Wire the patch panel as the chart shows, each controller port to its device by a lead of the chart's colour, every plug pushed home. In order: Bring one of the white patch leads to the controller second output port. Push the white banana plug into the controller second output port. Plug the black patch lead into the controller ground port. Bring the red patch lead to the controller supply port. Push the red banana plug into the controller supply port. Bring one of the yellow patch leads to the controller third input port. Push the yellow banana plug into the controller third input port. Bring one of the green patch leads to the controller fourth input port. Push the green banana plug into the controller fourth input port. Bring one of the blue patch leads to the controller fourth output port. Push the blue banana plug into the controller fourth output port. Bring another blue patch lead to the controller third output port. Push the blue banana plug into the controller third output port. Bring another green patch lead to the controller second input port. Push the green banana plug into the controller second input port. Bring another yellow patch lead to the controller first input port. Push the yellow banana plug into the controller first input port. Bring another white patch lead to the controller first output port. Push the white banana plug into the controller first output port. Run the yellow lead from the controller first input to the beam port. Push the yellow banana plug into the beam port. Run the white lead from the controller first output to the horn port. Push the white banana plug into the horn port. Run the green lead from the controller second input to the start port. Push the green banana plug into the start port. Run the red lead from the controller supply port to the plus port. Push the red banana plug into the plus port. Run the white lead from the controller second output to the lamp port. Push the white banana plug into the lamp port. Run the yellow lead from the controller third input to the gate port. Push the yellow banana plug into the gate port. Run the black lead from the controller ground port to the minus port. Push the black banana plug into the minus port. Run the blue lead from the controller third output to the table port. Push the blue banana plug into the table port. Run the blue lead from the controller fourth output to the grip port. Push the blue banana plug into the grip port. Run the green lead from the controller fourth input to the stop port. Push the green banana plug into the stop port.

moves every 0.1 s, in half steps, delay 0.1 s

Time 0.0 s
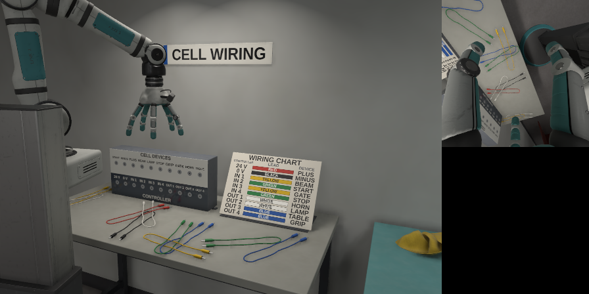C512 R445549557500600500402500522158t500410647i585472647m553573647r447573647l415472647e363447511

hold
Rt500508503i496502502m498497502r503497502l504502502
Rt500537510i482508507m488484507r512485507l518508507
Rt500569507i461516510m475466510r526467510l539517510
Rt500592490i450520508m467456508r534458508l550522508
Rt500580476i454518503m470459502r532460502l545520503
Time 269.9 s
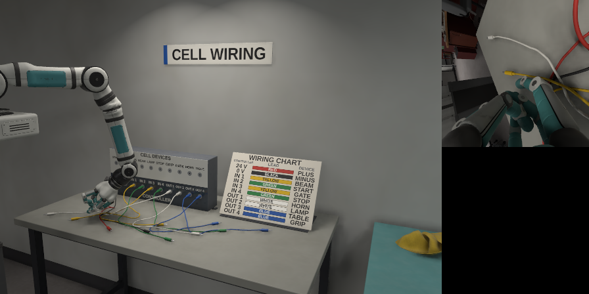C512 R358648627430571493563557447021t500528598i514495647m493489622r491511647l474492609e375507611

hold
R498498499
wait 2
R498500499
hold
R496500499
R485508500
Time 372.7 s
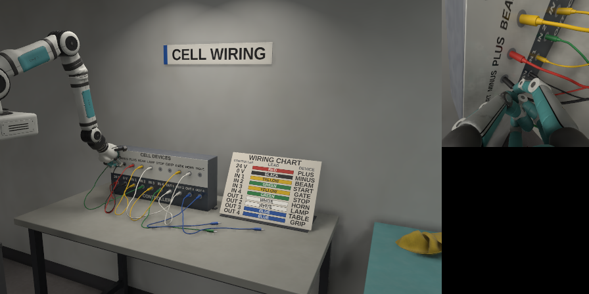C512 R373615694530571563422556473015t500528598i507498642m493489622r498505641l474492609e341473630

R507498510
R502500501
R498502494
R498500494
R499498496i490505492r507492493
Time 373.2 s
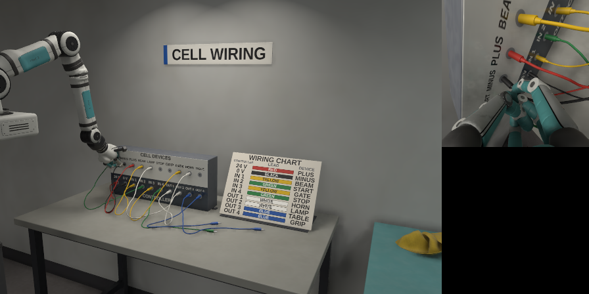C512 R373616693530571564422557473015t500528598i505496641m493489622r496503641l474492609e341473630

Ri490505492r507492492
Ri489505492
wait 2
Ri506498500r497508506
Ri507499502
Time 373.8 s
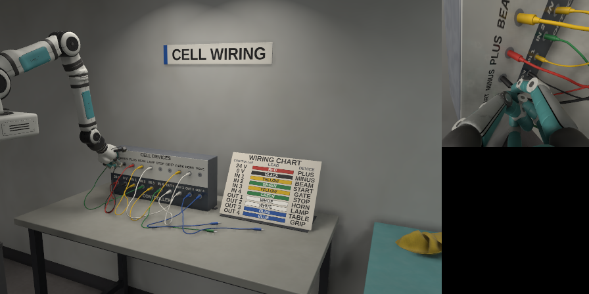C512 R372616693530571564422557474015t500528598i504495641m493489622r495502640l474492609e341473630

Ri510499504
Ri507500505r497505503
Ri503501503
Ri500501502r499502501
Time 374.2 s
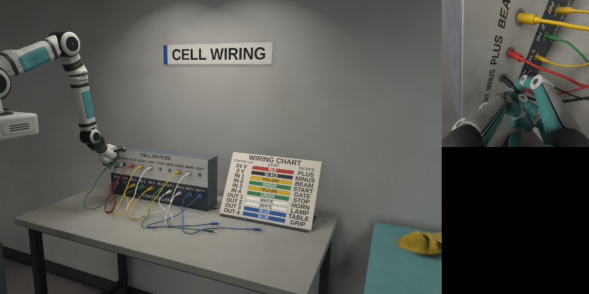C512 R372616693530571564422557474020t500528597i514494645m493489622r492510646l474492609e341473630

hold
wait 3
R497482490
R492462480
R484446463
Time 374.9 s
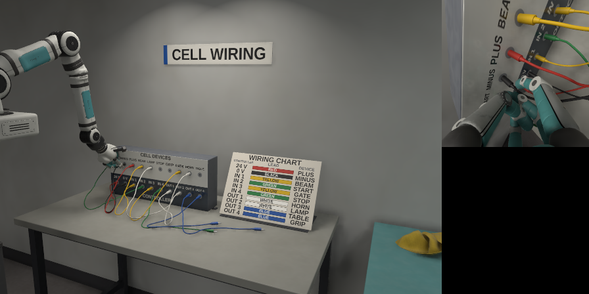C512 R372614692530571564422557474021t500528598i513495646m493489622r492511647l474492609e340469628

R478442450
R480450454
R485466465
R492484480
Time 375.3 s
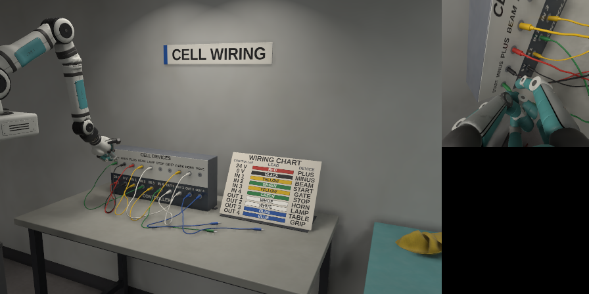C512 R368603684530571564422557474021t500529598i513495646m493489622r492511647l474492609e338460623

hold
hold
hold
hold
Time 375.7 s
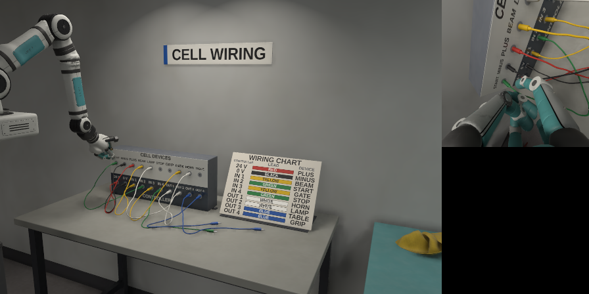C512 R367602682530571564422557474021t500528598i513495646m493489622r492511647l474492609e337458622

B500495500
B500485500
R505498496500500500500 B500474500
B500465500
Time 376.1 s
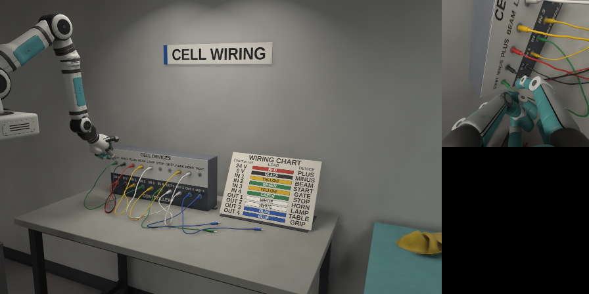C512 R368602681530571564422557474021t500528598i513495646m493489622r492511647l474492609e340458620

B500456500
B500448500
B500442500
B500438500
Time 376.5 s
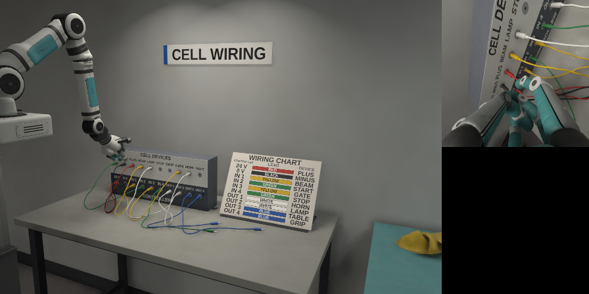C512 R386602673530571564422557474021t500528598i513495646m493489622r492511647l474492609e357458612

B500434500
B500432499
B500433499
B500435500
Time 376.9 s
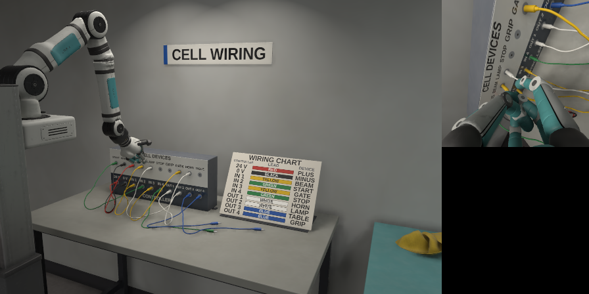C512 R412602661530571564422557474021t500528597i513495646m493489622r492511647l474492609e382458600

B500438500
B500443500
B500450500
B500458500
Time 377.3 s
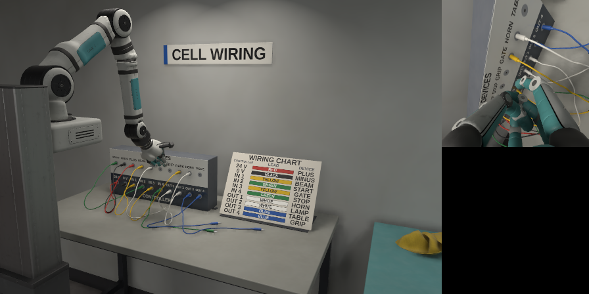C512 R437602649530571564422557474021t500528598i513495646m493489622r492511647l474492609e407458589

R496498499 B499467500
B499477500
B500487500
hold
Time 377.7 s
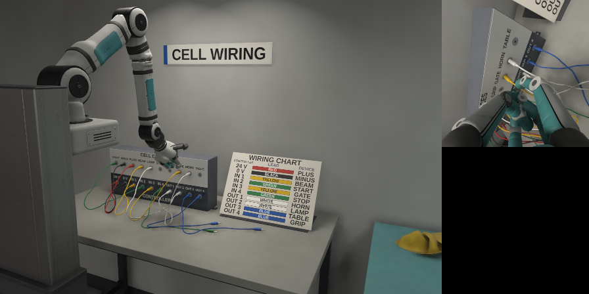C512 R451602642530571564422557474021t500528598i513495646m493489622r492511647l474492609e420458582

hold
hold
hold
hold
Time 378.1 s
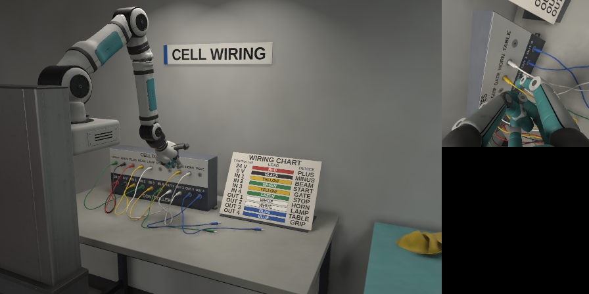C512 R451602642530571564422557474021t500528598i513495646m493489622r492511647l474492609e421458582

hold
hold
hold
R521502487
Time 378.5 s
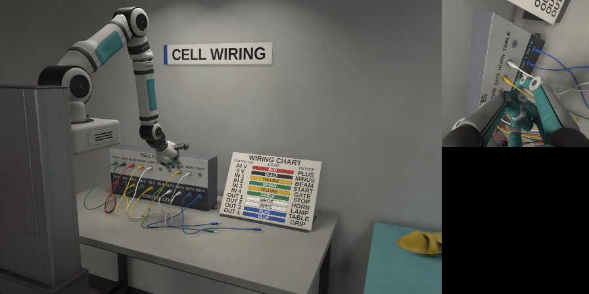C512 R451602642530571564422557474021t500528598i513495646m493489622r492511647l474492609e421458582

R546508473500502500500
R571512459500510500500
R589512450500520500500
R602510444500528500500
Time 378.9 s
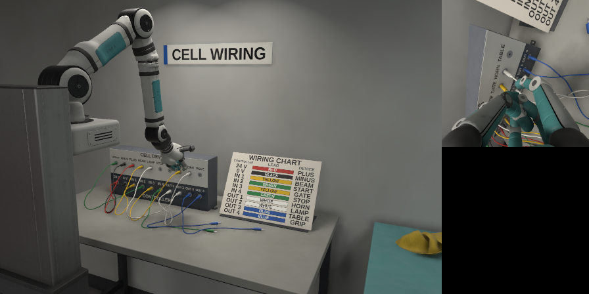C512 R460603637532571563422557476021t500529598i513495646m493489622r492511647l474492609e428459580

R608508442500534500500
R612504441500540500500
R612504441500542500500
R608518442499544498500
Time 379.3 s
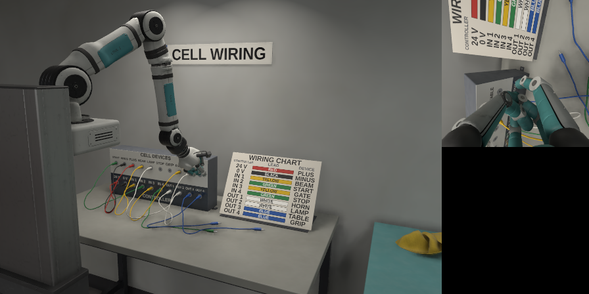C512 R484606625546571553418557496021t500528598i513495646m493489622r492511647l474492609e438462574

R603536446499544498500
R592558453499544498500
R581578458499542498500
R567596465500540500500
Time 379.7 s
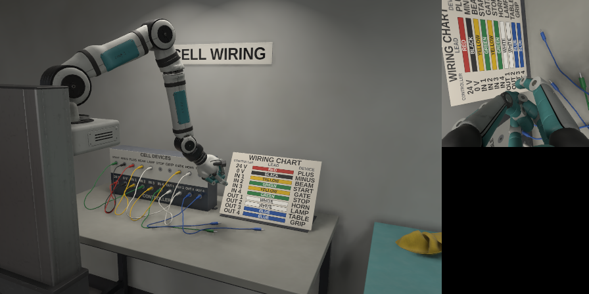C512 R509616612562571534422557525021t500529598i513495646m493489622r492511647l474492609e449476572

R556604470500536500500
R543604476499528498500
R532594482499520498500
R515574489
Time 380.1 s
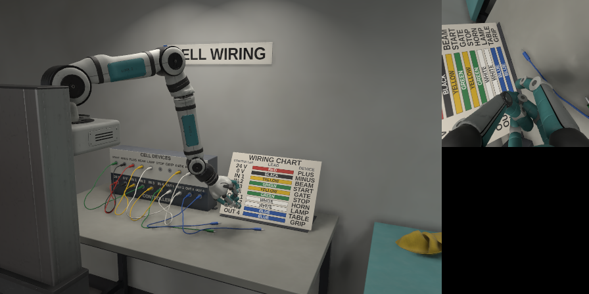C512 R521638606568571518430557543021t500528598i513495646m493489622r492511647l474492609e455499575

R503554495500504500500
R498528499
R498508499
hold
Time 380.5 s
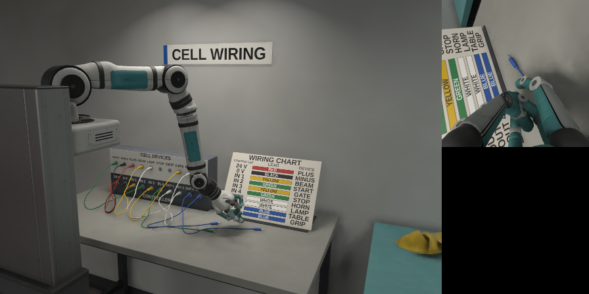C512 R522648605569571516431557545021t500528597i513495646m493489622r492511647l474492609e456506575

hold
hold
R514508498500502500500
R530520495500504500500
R541536490498506501500
